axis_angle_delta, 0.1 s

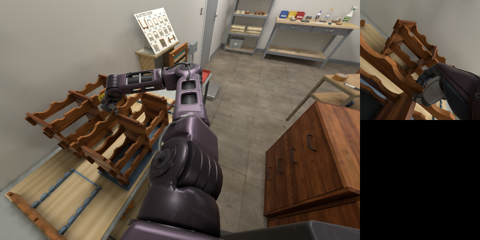R 459 -474 1098, 1 -6 -100, 96 -29 3, 20, tips 10 23 104, 18 56 105, 4 56 105, -8 36 48, -17 30 51. Base. Head -80 47. Camera 64 -83 1528, 12 -67 -73, -99 -17 0

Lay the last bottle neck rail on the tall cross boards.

position: 0.0 0.0 1.7; gripper: 1.0; thumb: 0.3 0.5 -0.1; index: 0.1 -0.1 -0.1; middle: 0.2 -0.2 -0.1; ring: 0.0 -0.2 0.7; little: -0.1 0.3 -0.1
base: 0.0 0.0 0.0
